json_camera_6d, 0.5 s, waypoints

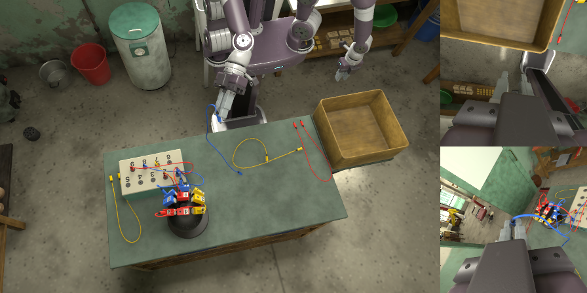R 2 -104 966, -30 95 6, -68 -26 68, 11. L 571 -328 1460, -3 41 91, -98 16 -10, 26. Base. Camera 1446, 1 -41 -91
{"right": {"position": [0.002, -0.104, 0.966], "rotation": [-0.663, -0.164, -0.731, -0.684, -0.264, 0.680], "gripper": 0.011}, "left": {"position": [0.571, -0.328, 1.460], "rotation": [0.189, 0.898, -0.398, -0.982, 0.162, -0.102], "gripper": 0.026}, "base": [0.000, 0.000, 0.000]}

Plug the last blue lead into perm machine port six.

{"right": {"position": [-0.141, -0.089, 1.062], "rotation": [-0.154, -0.072, -0.985, -0.876, -0.451, 0.170], "gripper": 0.000}, "left": {"position": [0.571, -0.328, 1.460], "rotation": [0.189, 0.898, -0.398, -0.982, 0.162, -0.101], "gripper": 0.026}, "base": [0.000, 0.000, 0.000]}
